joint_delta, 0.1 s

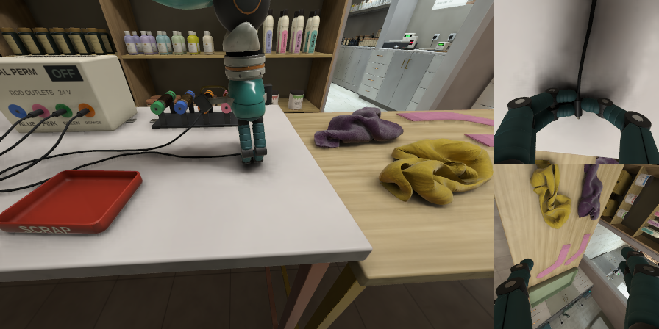R joints 1 125 22 132 -104 58 -139, 452 -339 280, 70 -15 -70, 67 49 56, 126, tips 0 -75 146, 12 74 147, -12 74 147. L joints 93 40 -89 88 90 -69 -92, 492 68 -1, 2 -5 -100, 93 36 1, 5, tips 0 14 129, 12 -8 130, -12 -9 131. Torso joints 475. Base. Head 11 35. Camera 194 16 194, 80 15 -58, 19 -98 0

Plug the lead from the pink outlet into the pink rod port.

R502499500501500501500500 L504503503505503496502495t500484490i500511493m500514492 B500500500
